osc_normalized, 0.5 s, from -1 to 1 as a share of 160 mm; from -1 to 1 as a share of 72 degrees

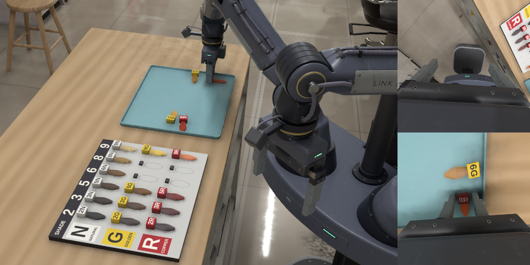R -2 -639 862, 0 0 -100, -74 -67 0, 36. L 432 108 1153, 0 0 -100, 0 -100 0, 110. Camera 952 540 1748, -49 -63 -59, -80 59 3

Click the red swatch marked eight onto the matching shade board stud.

[0.000, 0.000, 0.000, 0.000, 0.000, 0.000, 1.00, 0.000, 0.000, 0.000, 0.000, 0.000, 0.000, -1.00]
